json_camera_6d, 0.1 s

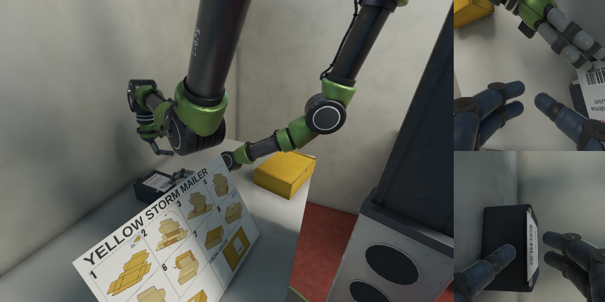R -198 130 817, -99 14 3, -14 -87 -48, 28, tips 0 -23 145, 12 22 147, -12 22 147. L -203 -5 809, 49 60 63, -66 73 -18, 10, tips 0 14 146, 12 -13 147, -12 -13 146. Base. Camera 582, 0 -88 -48
{"right": {"position": [-0.198, 0.130, 0.817], "rotation": [0.042, 0.479, -0.877, -0.138, -0.866, -0.480], "gripper": 0.028, "thumb": [0.000, -0.023, 0.145], "index": [0.012, 0.022, 0.147], "middle": [-0.012, 0.022, 0.147]}, "left": {"position": [-0.203, -0.005, 0.809], "rotation": [0.569, 0.321, -0.757, -0.658, 0.730, -0.185], "gripper": 0.010, "thumb": [0.000, 0.014, 0.146], "index": [0.012, -0.013, 0.147], "middle": [-0.012, -0.013, 0.146]}, "base": [0.000, 0.000, 0.000]}

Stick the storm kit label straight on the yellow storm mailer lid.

{"right": {"position": [-0.212, 0.131, 0.817], "rotation": [0.042, 0.478, -0.877, -0.140, -0.866, -0.479], "gripper": 0.028, "thumb": [0.000, -0.023, 0.145], "index": [0.012, 0.022, 0.147], "middle": [-0.012, 0.022, 0.147]}, "left": {"position": [-0.203, -0.005, 0.809], "rotation": [0.569, 0.322, -0.757, -0.658, 0.730, -0.185], "gripper": 0.011, "thumb": [0.000, 0.014, 0.146], "index": [0.012, -0.013, 0.146], "middle": [-0.012, -0.013, 0.146]}, "base": [0.000, 0.000, 0.000]}
